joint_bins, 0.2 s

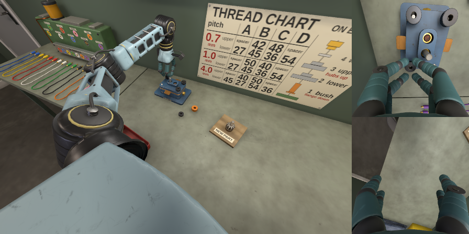R joints 168 50 -146 116 -47 87 172, 376 -249 269, -1 0 -100, 66 75 -1, 112, tips 19 -66 131, 19 66 131, -19 66 131, -19 -66 131. L joints 62 66 -46 68 -107 102 -164, 490 531 95, -1 0 -100, -94 -35 1, 5, tips 19 10 131, 19 -11 131, -19 -11 131, -19 11 131. Torso joints 681. Base. Head 47 52. Camera 104 56 513, 42 44 -79, 73 -68 0

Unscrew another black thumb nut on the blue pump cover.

128 128 128 128 128 128 128 255 128 128 128 128 128 128 128 128 128 128 128 128 127 128 128 128 128 126 127 0 128 126 128 128 129 128 128 129 128 128 127 128 128 128 128 128 128 128
